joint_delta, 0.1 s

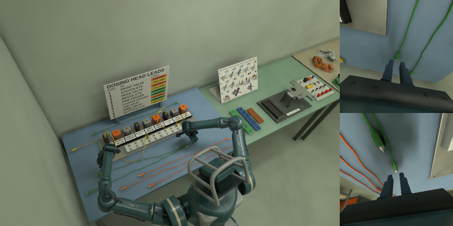R joints 110 29 -117 96 -84 94 -23, 469 -209 52, -4 -41 -91, 100 -9 0, 18. L joints 104 56 -106 81 -102 93 -66, 526 443 74, 4 36 -93, -100 2 -4, 18. Torso joints 308. Base. Camera -211 456 1451, 53 -34 -77, -47 -88 7

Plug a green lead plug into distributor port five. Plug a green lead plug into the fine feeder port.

L487513484503466479460500
